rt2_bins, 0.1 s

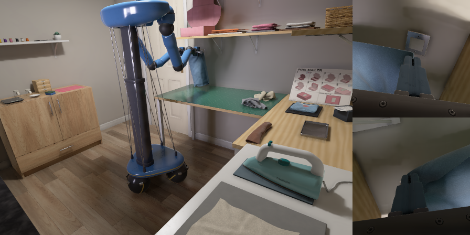R 763 -71 1210, 98 0 -20, -20 -1 -98, 3. L 764 122 1211, 98 0 -19, 19 0 98, 2. Base. Camera -1194 -1401 1380, 70 62 -36, 65 -76 -6

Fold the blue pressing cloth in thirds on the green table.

0 120 128 120 128 135 128 243 121 128 121 128 135 128 251 128 128 128
